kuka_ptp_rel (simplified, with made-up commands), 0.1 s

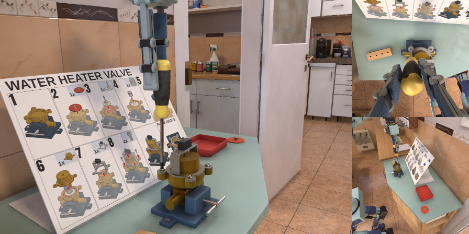R joints -15 28 23 65 -11 89 28, 509 258 1105, 0 -1 -100, 12 -99 1, 33. Torso joints 284. Base. Camera 240 718 1157, 44 -87 -23, -90 -44 -3

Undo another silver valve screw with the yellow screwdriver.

PTP_REL {A1 1.16, A2 0.24, A3 2.09, A4 0.08, A5 -1.05, A6 0.15, A7 -11.62}
GRIP(23.4)
